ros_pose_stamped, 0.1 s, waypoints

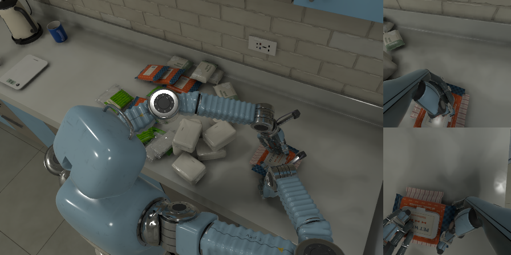R 418 -283 60, 56 75 -35, -11 -35 -93, 51, tips 16 55 128, 25 123 127, 7 123 128, -11 124 123, -28 127 106. L 511 -314 94, -29 -69 -66, -64 -37 67, 15, tips 16 -73 126, 25 -105 128, 6 -104 127, -11 -106 123, -28 -108 106. Camera -71 -398 1048, 44 37 -82, 50 -86 -11
right_pose: {position: {x: 0.4180, y: -0.2832, z: 0.0603}, orientation: {x: -0.794, y: 0.209, z: -0.213, w: 0.529}}
right_gripper: {position: 0.0513}
right_thumb: {thumb_x: 0.0161, thumb_y: 0.0550, thumb_z: 0.1277}
right_index: {index_x: 0.0249, index_y: 0.1230, index_z: 0.1274}
right_middle: {middle_x: 0.0067, middle_y: 0.1227, middle_z: 0.1277}
right_ring: {ring_x: -0.0113, ring_y: 0.1240, ring_z: 0.1226}
right_little: {little_x: -0.0275, little_y: 0.1267, little_z: 0.1061}
left_pose: {position: {x: 0.5106, y: -0.3137, z: 0.0937}, orientation: {x: 0.828, y: -0.380, z: 0.012, w: 0.412}}
left_gripper: {position: 0.0152}
left_thumb: {thumb_x: 0.0163, thumb_y: -0.0727, thumb_z: 0.1260}
left_index: {index_x: 0.0248, index_y: -0.1049, index_z: 0.1276}
left_middle: {middle_x: 0.0064, middle_y: -0.1040, middle_z: 0.1269}
left_ring: {ring_x: -0.0110, ring_y: -0.1060, ring_z: 0.1226}
left_little: {little_x: -0.0276, little_y: -0.1085, little_z: 0.1063}

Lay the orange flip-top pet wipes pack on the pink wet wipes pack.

right_pose: {position: {x: 0.4167, y: -0.2825, z: 0.0598}, orientation: {x: -0.795, y: 0.210, z: -0.212, w: 0.529}}
right_thumb: {thumb_x: 0.0160, thumb_y: 0.0552, thumb_z: 0.1275}
right_index: {index_x: 0.0249, index_y: 0.1221, index_z: 0.1274}
right_middle: {middle_x: 0.0067, middle_y: 0.1229, middle_z: 0.1277}
right_ring: {ring_x: -0.0113, ring_y: 0.1242, ring_z: 0.1226}
right_little: {little_x: -0.0274, little_y: 0.1269, little_z: 0.1060}
left_pose: {position: {x: 0.5113, y: -0.3132, z: 0.0927}, orientation: {x: 0.827, y: -0.381, z: 0.012, w: 0.414}}
left_gripper: {position: 0.0158}
left_thumb: {thumb_x: 0.0163, thumb_y: -0.0728, thumb_z: 0.1258}
left_index: {index_x: 0.0248, index_y: -0.1057, index_z: 0.1273}
left_middle: {middle_x: 0.0065, middle_y: -0.1051, middle_z: 0.1268}
left_ring: {ring_x: -0.0121, ring_y: -0.1060, ring_z: 0.1226}
